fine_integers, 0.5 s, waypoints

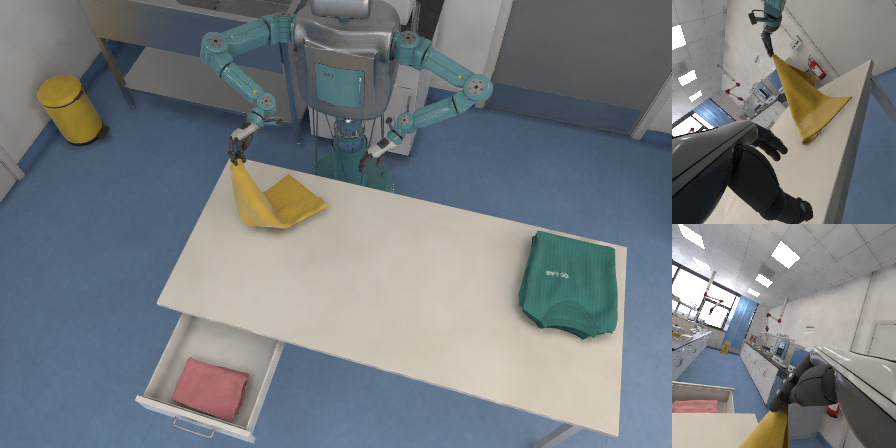R 635 -211 1153, 70 5 -71, 62 -53 58, 0, tips 1 57 119, 19 31 117, 11 59 128. L 381 190 933, 28 -20 -94, -76 56 -34, 70, tips 15 -4 124, 21 -89 125, 4 -89 125. Base. Camera 1672 481 2678, -49 -17 -85, -28 96 -3
63480,-21106,115263,22939,12982,9856,0,130,5742,11868,1894,3110,11669,1092,5868,12816,38108,19042,93315,-13289,26283,-4629,7012,1515,-409,12431,2125,-8928,12532,412,-8914,12539,0,0,0

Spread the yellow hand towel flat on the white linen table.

63172,-16875,115267,22934,13009,9849,0,1887,8139,10581,1812,2762,11429,455,3872,11788,38117,19061,93282,-13294,26287,-4632,7034,1519,-394,12430,2120,-8975,12523,419,-8898,12536,301,-3846,-13
